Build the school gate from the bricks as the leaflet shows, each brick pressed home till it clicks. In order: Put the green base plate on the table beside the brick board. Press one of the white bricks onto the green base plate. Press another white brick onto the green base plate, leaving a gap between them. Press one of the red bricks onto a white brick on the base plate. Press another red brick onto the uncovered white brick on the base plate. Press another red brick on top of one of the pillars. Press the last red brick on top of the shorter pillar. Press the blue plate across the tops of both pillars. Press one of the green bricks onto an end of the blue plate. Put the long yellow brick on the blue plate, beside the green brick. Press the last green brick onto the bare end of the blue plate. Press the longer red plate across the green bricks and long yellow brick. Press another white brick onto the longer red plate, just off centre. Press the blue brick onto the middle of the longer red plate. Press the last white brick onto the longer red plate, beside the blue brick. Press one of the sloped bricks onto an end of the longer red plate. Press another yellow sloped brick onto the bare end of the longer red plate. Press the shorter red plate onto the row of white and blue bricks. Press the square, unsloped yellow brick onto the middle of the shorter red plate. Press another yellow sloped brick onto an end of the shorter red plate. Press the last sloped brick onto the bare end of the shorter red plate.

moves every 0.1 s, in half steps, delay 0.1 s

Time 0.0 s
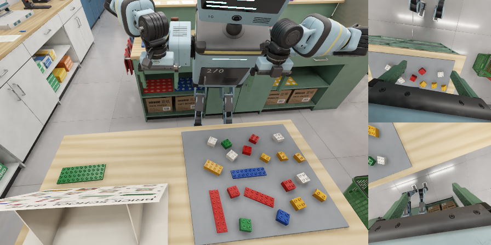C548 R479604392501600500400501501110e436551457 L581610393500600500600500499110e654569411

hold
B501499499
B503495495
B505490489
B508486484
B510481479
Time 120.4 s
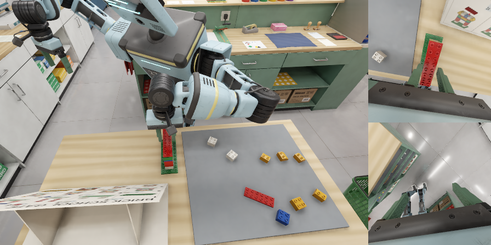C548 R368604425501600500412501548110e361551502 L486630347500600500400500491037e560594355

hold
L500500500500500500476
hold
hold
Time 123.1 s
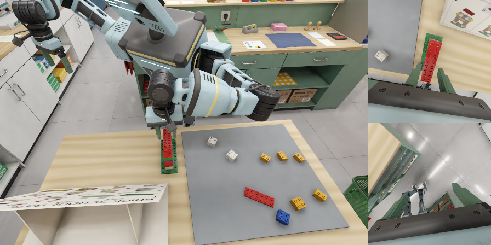C548 R368604425501600500412501548110e361551502 L487626348500600500400500491041e561591356

L567494520500520500500
L583532524500528500500
L589554527500530500500
L589556527500530500500
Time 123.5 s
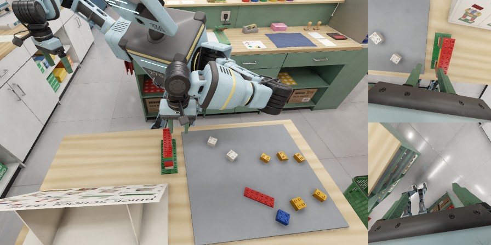C548 R368604425501600500412501548110e361551502 L502627352500600500400500508041e578593363

L587554527500530500500
L586554526500532500500
L583552524500532500500
L574548522500530500500
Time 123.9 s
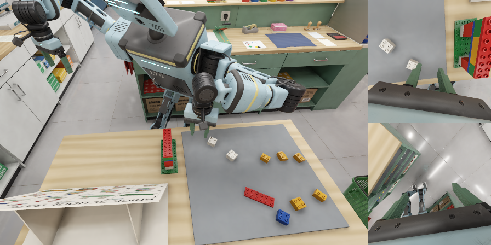C548 R368604425501600500412501548110e361551502 L521639358500600500405500531041e596601378

L554534517501524497500
L532520509501516497500
L514510503500508500500
hold
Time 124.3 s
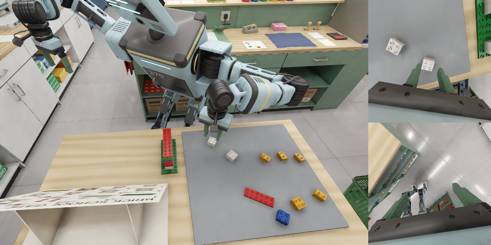C548 R368604425501600500412501548110e361551502 L531645362500600500411500546041e603603386

hold
hold
L503508501
L503518501
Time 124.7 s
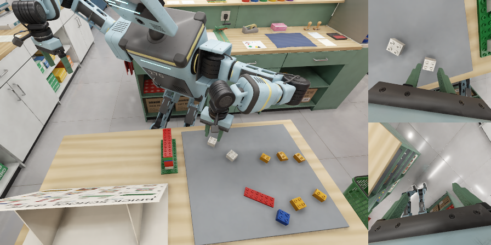C548 R368604425501600500412501548110e361551502 L531646362500600500411500546041e603603387

L503526501
L500526500
L500524500
L500522500
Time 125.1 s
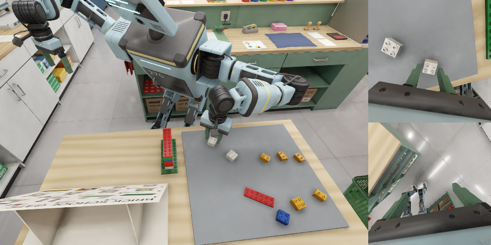C548 R368604425501600500412501548110e361551502 L532651362500600500411500546041e604604387

L500516500
L500510500
hold
hold
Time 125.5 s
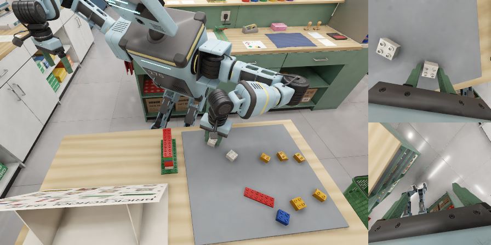C548 R368604425501600500412501548110e361551502 L532654362500600500411500546041e604604388

L500500500500500500460
hold
hold
hold
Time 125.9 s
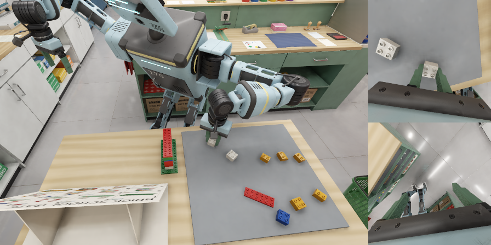C548 R368604425501600500412501548110e361551502 L532654362500600500411500546031e604604388

L500498500
L500486500
L500470500
L497446499500496500500
L492426497500492500500
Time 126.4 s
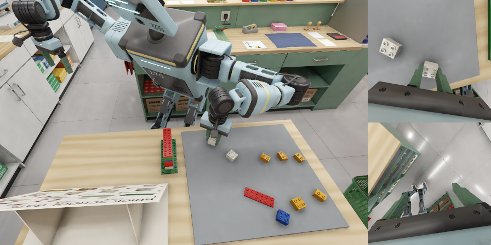C548 R368604425501600500412501548110e361551502 L532649362500600500411500546031e604603387

L471426486500486500500
L449438475501478497500
L430452466501474497500e430472429
L420462461500474500500
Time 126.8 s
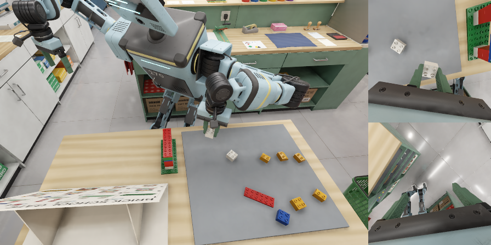C548 R368604425501600500412500548110e361550502 L524634358500600500406500534031e593599375

L420468461500474500500
L420474461500474500500
L417480460498474501500
L417488460498474501500
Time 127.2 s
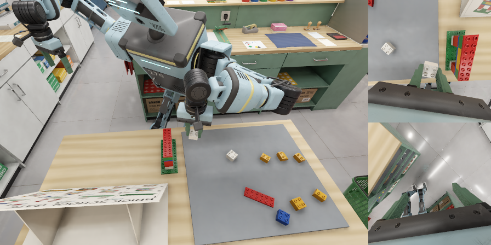C548 R368604425501600500412500548110e361550502 L506628349501600501401501514031e576594362

L420500461498474501500
L427506465498476501500
L446508474501480502500e450490484
L468506485501486502500
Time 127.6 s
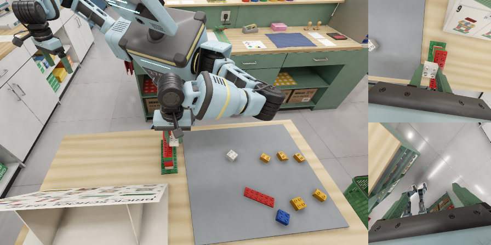C548 R368605425501600500412500548110e361550502 L490628341501600500400501496031e561592356

L486502493498492501500
hold
hold
hold
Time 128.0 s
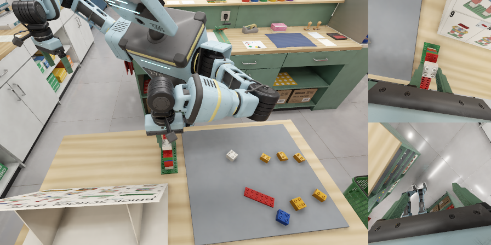C548 R368604425501600500412500548110e361551502 L487629339501600500400501491031e559592355

hold
L500506500
L500512500
L502512499
L502508499
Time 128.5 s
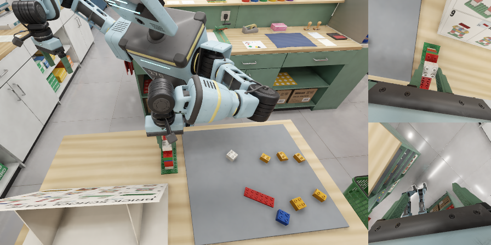C548 R368604425501600500412501548110e361551502 L487630339501600500400501491031e560593355

L500508500
L500510500
L500512500
L500516500
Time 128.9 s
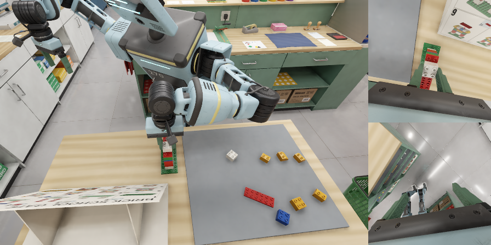C548 R368604425501600500412501548110e361551502 L487632339500600499400500491031e560593355

L500520500
L500522500
hold
L500522500
hold
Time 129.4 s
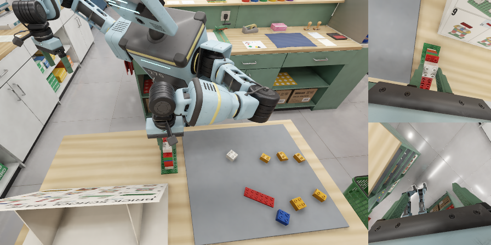C548 R368604425501600500412501548110e361551502 L487632339500600499400500491031e560594355

hold
L500512500
L500502500502500499510
L500500500
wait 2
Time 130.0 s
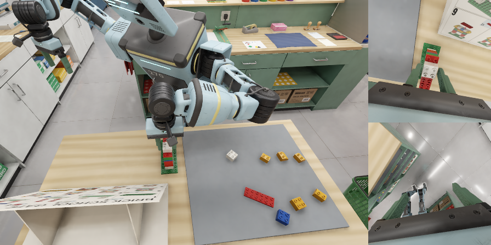C548 R368604424501600500412501548110e361551502 L487632339500600500400500491041e560594355

L500498500
L500486500
L504470498
L516450491500496500500
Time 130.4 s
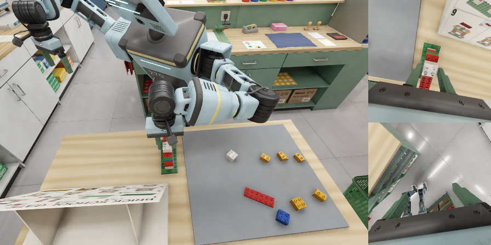C548 R368604424501600500412501548110e361551502 L487629339500600500400500491041e560593355

L534442482500490500500e518466512
L558468468500484500500e545476521
L580500457500478500500e559498523
L590518450500474500500
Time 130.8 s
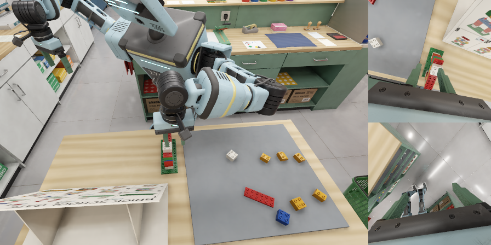C548 R368604425501600500412501548110e361550502 L499622333500600500402500479041e568589359

L589522449500476500500
L586524450500476500500
L586524452500474500500
L588524451500474500500
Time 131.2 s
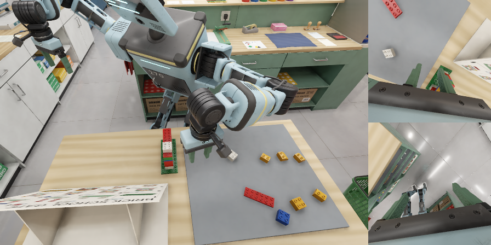C548 R368604425501600500412501548110e361550502 L519627322500600500408500461041e579593364

L587526449500474500500
L587526449500476500500
L586524450499476498500
L586524452499474498500e519504516
